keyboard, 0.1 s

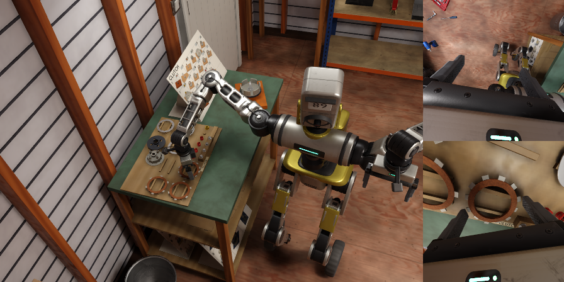R -250 1492 1164, 7 100 2, -19 0 98, 110. L 418 1061 698, 0 100 0, -88 0 48, 110. Base. Camera 1527, -7 75 66, 100 10 0

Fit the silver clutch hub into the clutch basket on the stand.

R> a2 r12 w1 e1 j1
